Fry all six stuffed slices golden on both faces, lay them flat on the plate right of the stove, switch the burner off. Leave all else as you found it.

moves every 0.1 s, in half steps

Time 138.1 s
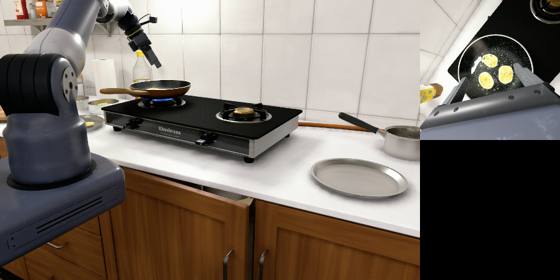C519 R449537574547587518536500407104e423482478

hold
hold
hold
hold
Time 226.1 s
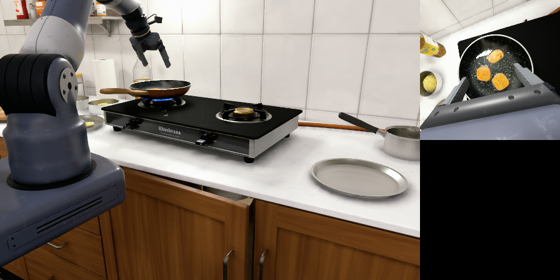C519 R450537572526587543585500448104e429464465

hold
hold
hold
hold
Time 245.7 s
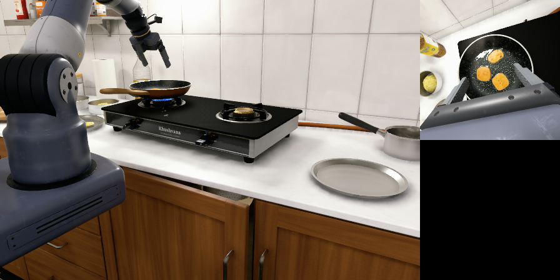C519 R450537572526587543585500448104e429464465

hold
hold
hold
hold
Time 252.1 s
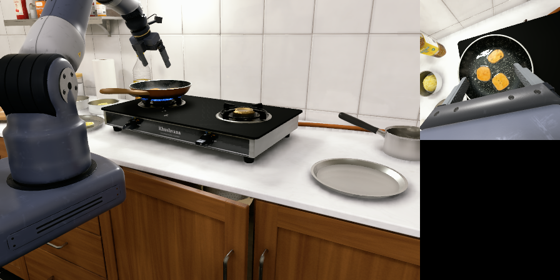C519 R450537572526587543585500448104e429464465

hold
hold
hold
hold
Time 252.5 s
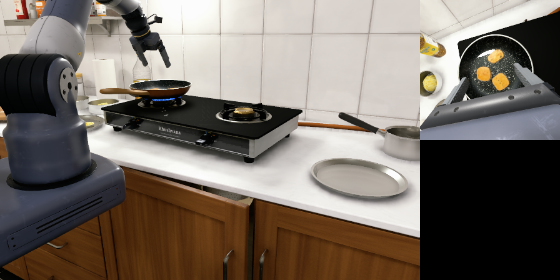C519 R450537572526587543585500448104e429464465

hold
hold
hold
hold
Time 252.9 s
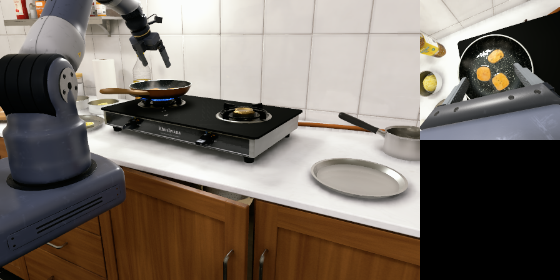C519 R450537572526587543585500448104e429464465

hold
hold
hold
hold
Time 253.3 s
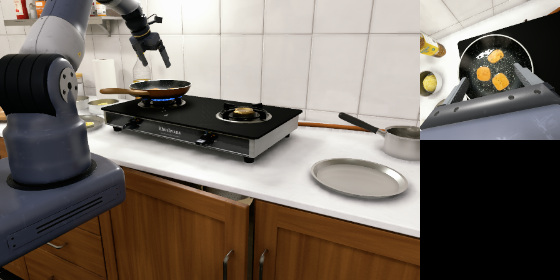C519 R450537572526587543585500448104e429464465

hold
hold
hold
hold
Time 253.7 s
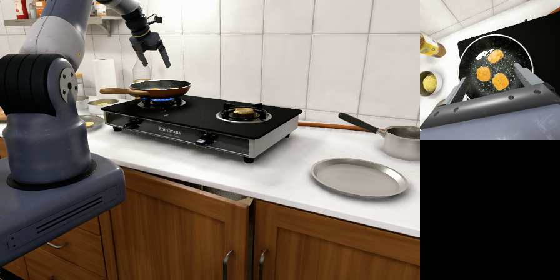C519 R450537572526587543585500448104e429464465

hold
hold
hold
hold
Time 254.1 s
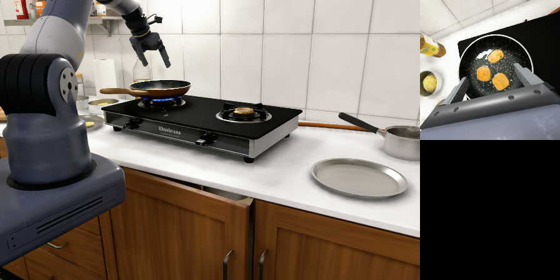C519 R450537572526587543585500448104e429464465

hold
hold
hold
hold
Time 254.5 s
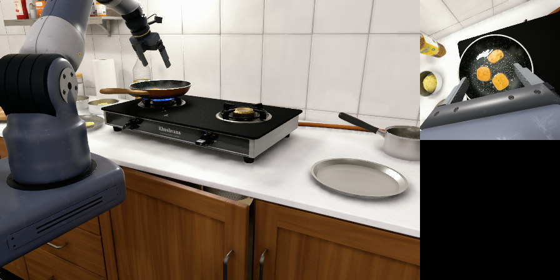C519 R450537572526587543585500448104e429464465

hold
hold
hold
hold
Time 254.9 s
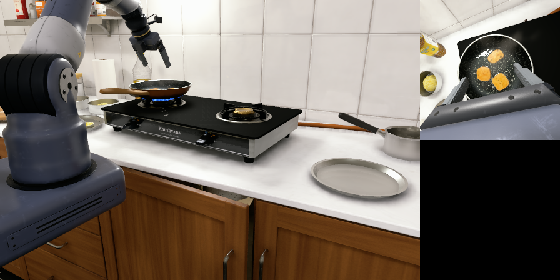C519 R450537572526587543585500448104e429464465

hold
hold
hold
hold
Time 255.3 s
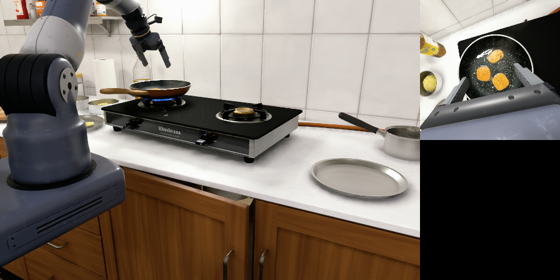C519 R450537572526587543585500448104e429464465

hold
hold
hold
hold
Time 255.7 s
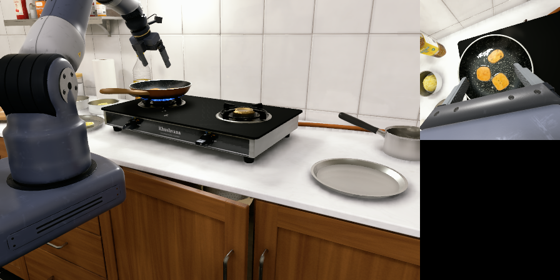C519 R450537572526587543585500448104e429464465

hold
hold
hold
hold
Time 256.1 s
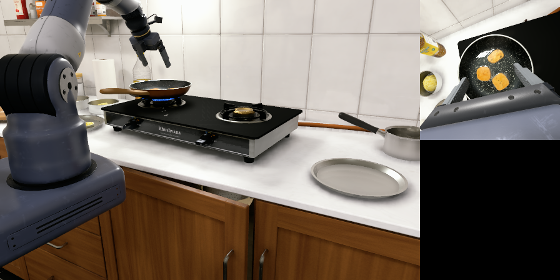C519 R450537572526587543585500448104e429464465

hold
hold
hold
hold
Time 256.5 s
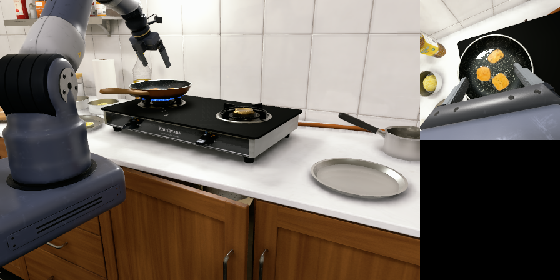C519 R450537572526587543585500448104e429464465

hold
hold
hold
hold
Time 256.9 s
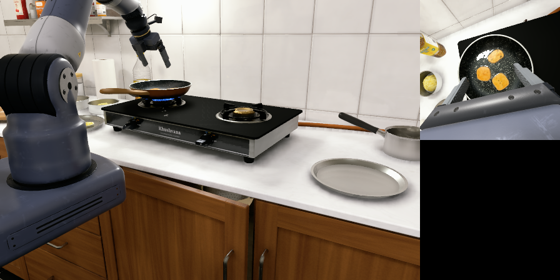C519 R450537572526587543585500448104e429464465

hold
hold
hold
hold
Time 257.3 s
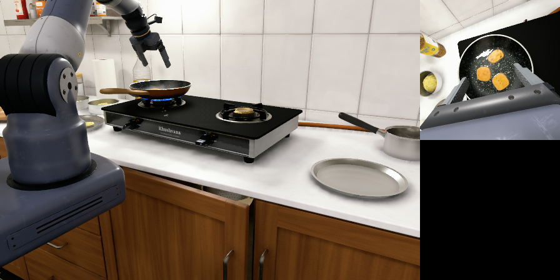C519 R450537572526587543585500448104e429464465

hold
hold
hold
hold
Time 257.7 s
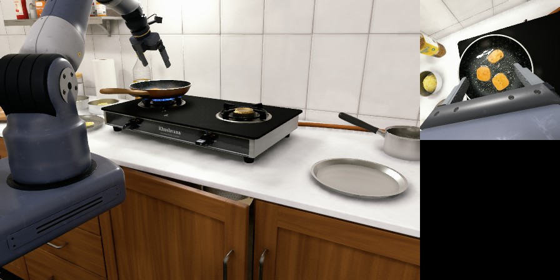C519 R450537572526587543585500448104e429464465

hold
hold
hold
hold
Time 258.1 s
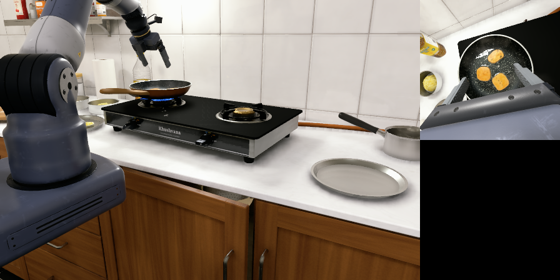C519 R450537572526587543585500448104e429464465

hold
hold
hold
hold
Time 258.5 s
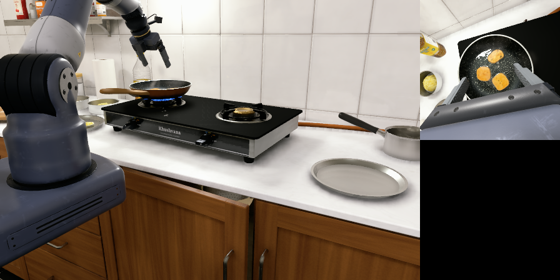C519 R450537572526587543585500448104e429464465

hold
hold
hold
hold
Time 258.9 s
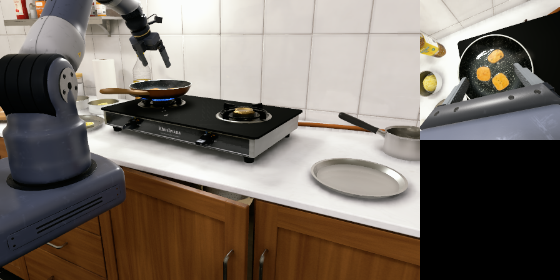C519 R450537572526587543585500448104e429464465

hold
hold
hold
hold
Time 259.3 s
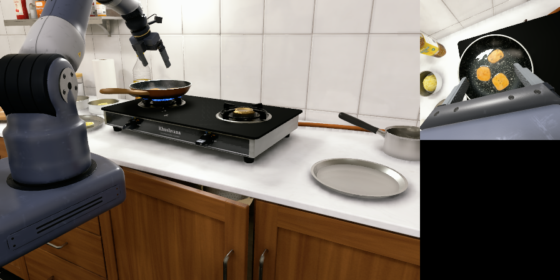C519 R450537572526587543585500448104e429464465

hold
hold
hold
hold
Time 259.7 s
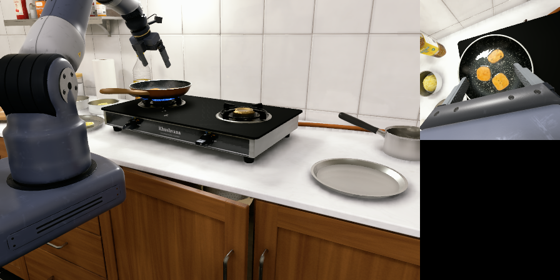C519 R450537572526587543585500448104e429464465

hold
hold
hold
hold
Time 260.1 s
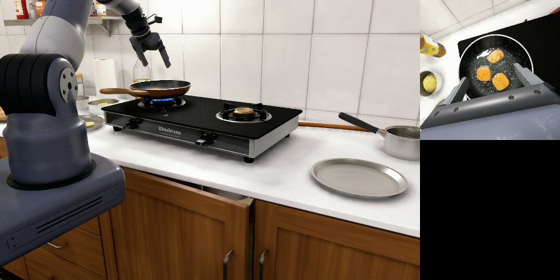C519 R450537572526587543585500448104e429464465

hold
hold
hold
hold
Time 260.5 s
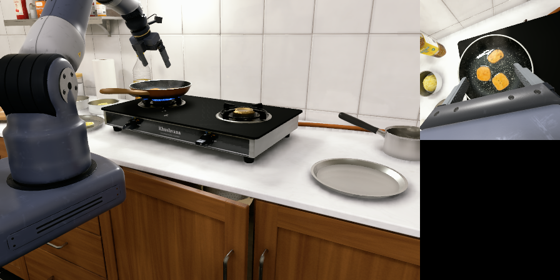C519 R450537572526587543585500448104e429464465

hold
hold
hold
hold
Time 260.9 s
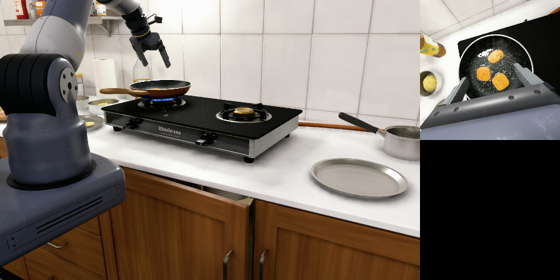C519 R450537572526587543585500448104e429464465

hold
hold
hold
hold
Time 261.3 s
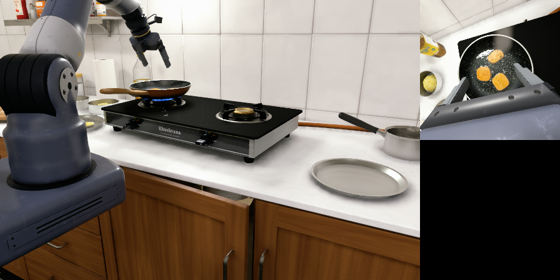C519 R450537572526587543585500448104e429464465

hold
hold
hold
hold
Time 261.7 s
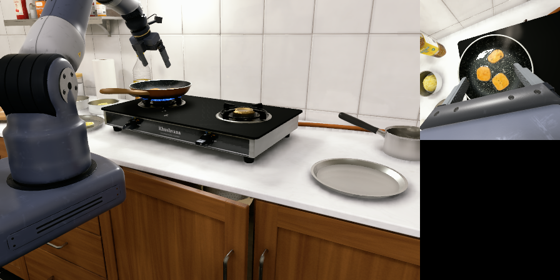C519 R450537572526587543585500448104e429464465

hold
hold
hold
hold
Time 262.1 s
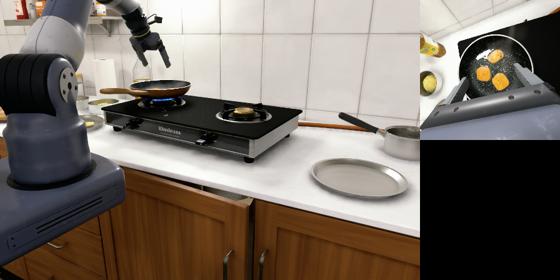C519 R450537572526587543585500448104e429464465

hold
hold
hold
hold
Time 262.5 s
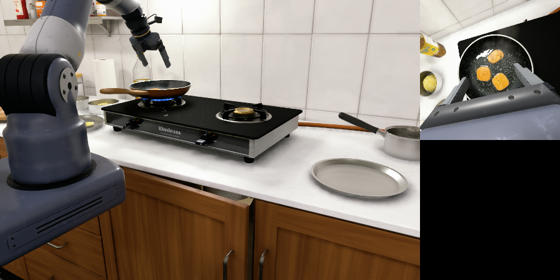C519 R450537572526587543585500448104e429464465

hold
hold
hold
hold
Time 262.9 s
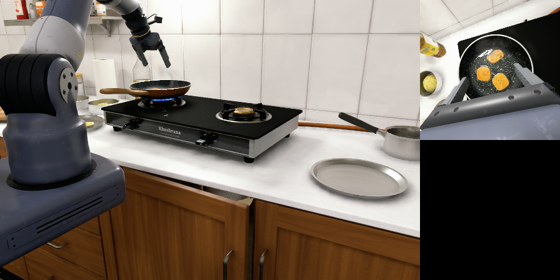C519 R450537572526587543585500448104e429464465

hold
hold
hold
hold
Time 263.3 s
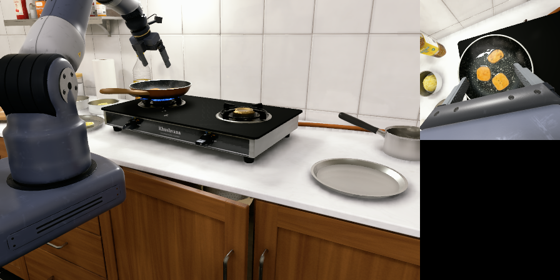C519 R450537572526587543585500448104e429464465

hold
hold
hold
hold
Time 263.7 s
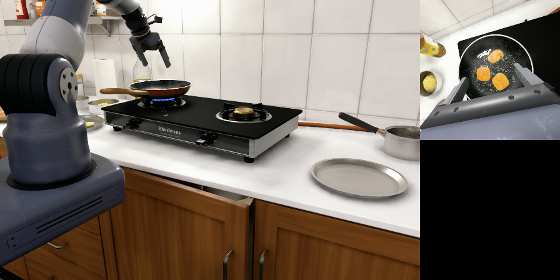C519 R450537572526587543585500448104e429464465

hold
hold
hold
hold
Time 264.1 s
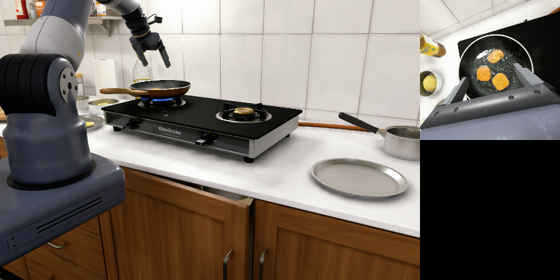C519 R450537572526587543585500448104e429464465

hold
hold
hold
hold
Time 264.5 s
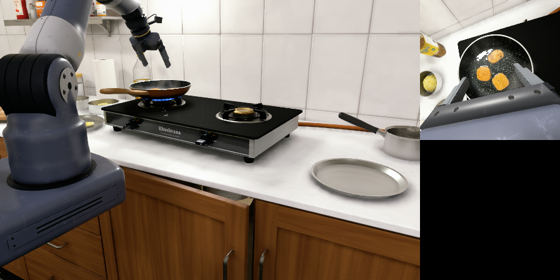C519 R450537572526587543585500448104e429464465

hold
hold
hold
hold
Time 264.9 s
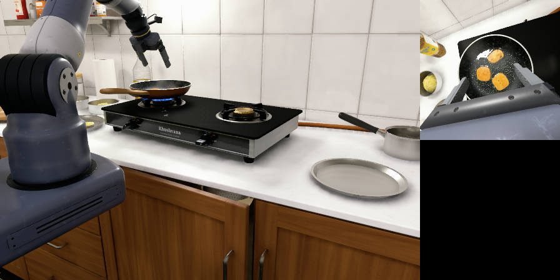C519 R450537572526587543585500448104e429464465

hold
hold
hold
hold
